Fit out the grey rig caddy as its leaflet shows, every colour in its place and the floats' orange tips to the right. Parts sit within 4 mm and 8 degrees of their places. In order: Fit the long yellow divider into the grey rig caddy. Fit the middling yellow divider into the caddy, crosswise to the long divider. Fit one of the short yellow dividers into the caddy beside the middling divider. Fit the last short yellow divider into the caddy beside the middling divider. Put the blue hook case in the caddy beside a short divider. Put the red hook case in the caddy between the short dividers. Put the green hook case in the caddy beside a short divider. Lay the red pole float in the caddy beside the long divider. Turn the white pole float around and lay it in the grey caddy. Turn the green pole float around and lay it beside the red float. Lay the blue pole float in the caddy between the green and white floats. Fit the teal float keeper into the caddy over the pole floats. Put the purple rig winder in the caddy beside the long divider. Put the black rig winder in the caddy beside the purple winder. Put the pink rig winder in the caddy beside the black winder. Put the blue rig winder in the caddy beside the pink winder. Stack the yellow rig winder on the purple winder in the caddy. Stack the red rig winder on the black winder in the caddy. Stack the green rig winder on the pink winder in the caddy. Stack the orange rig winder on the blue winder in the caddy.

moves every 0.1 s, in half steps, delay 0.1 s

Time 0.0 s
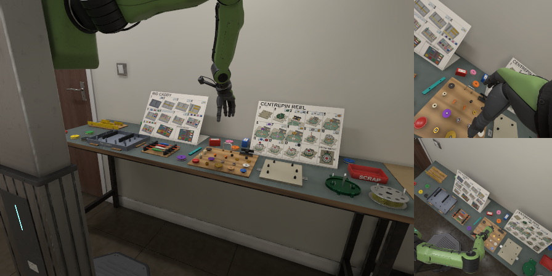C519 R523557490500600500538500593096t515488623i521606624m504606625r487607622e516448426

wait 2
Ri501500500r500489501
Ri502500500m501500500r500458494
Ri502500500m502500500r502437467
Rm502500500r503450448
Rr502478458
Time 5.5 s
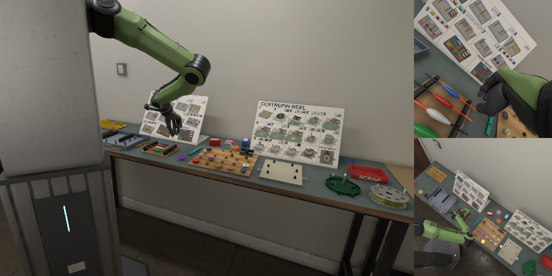C519 R458591528513599496534499594015t515532624i524562626m506561625r490540566e493508458

B500500592
B500500592
B500500592
B500500592
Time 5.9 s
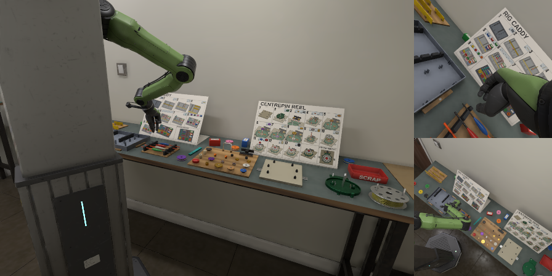C519 R427591543513599500508499600015t515532624i524562626m506561625r490540566e480508484

B500500591
B500500590
B500500588
B500500587
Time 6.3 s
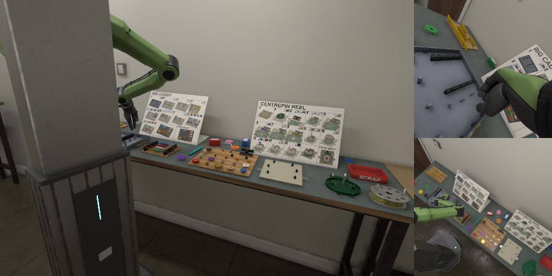C519 R394591549513599503483499598015t515532624i524562626m506561625r490540566e460508506

B500500584
B500500582
B500500578
B500500575
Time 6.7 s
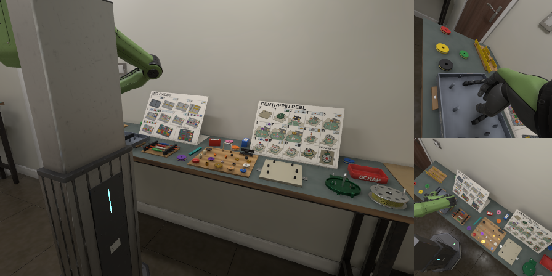C519 R363591547512599506460499592015t515532624i524562626m506561625r490540566e437508520

B500500571
B500500568
R502498501 B500500563
B500500559
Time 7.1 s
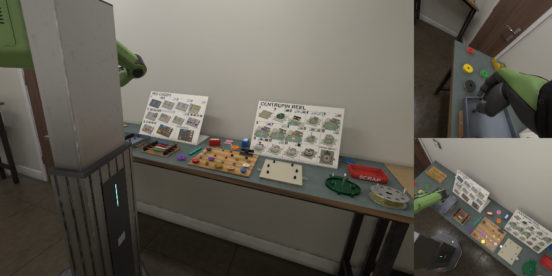C519 R338591539510599508442499582015t515532624i524562626m506561625r490540566e415508528

B500500554
B500500550
B500500545
B500500540
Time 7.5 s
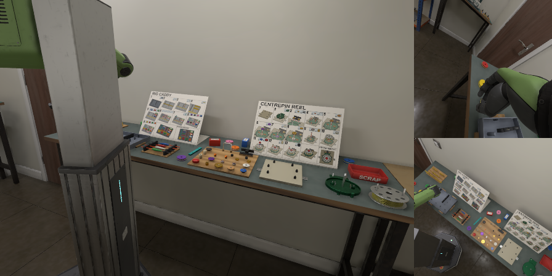C519 R321591531509599510431499572015t515532624i524562626m506561625r490540566e397507532

B500500534
R502500501500502500500 B500500528
B500500523
B500500518
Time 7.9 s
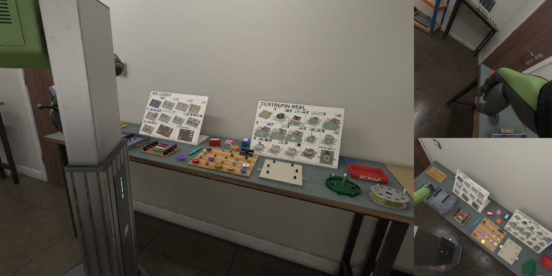C519 R311591524508599510425499566015t515532624i524562626m506561625r490540566e386508532

B500500512
B500500506
B502500500
B507500493
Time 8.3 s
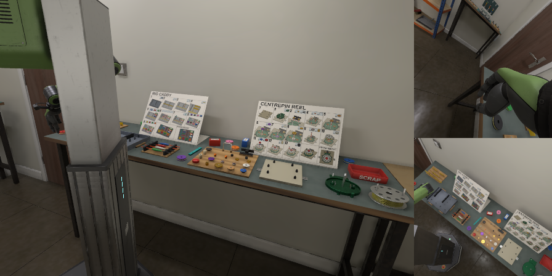C519 R308591522508599511423499564015t515532624i524562626m506561625r490540566e382508532

R500500500 B515500483
B523499474
R498500501 B531499466
B539499460
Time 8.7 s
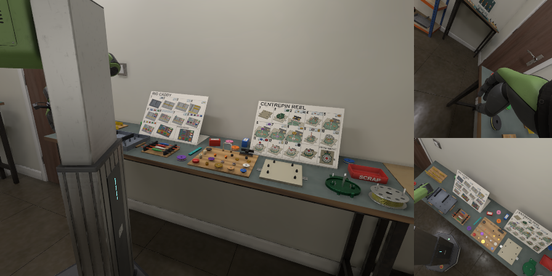C519 R307591525508599510426499568015t515532624i524562626m506561625r490540566e381508532

R500500500 B545498454
B551498446
B557497440
B562496436
